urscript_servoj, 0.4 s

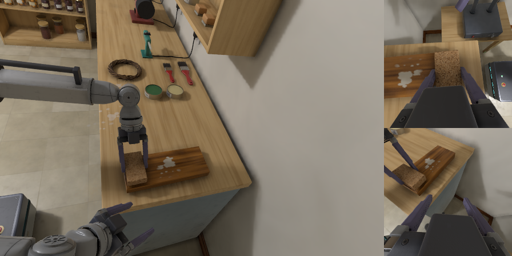R joints 17 129 117 38 -60 -57, 820 -269 96, 63 36 -69, 50 -87 0, 80. L joints -10 194 194 29 -84 -79, 834 -85 54, 3 -50 -87, -100 -5 0, 61. Torso joints 651. Camera 774 -450 676, 36 59 -72, 93 -29 23
servoj([0.2908, 0.129, 0.117, 0.6572, -1.0477, -0.9950]) # right
rq_move(0) # right
servoj([-0.1725, 0.194, 0.194, 0.5139, -1.4582, -1.3832]) # left
rq_move(61) # left
set_torso([0.651])

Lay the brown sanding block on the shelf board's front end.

servoj([0.2904, 0.129, 0.117, 0.6563, -1.0480, -0.9943]) # right
servoj([-0.1730, 0.194, 0.194, 0.5128, -1.4589, -1.3824]) # left
rq_move(0) # left
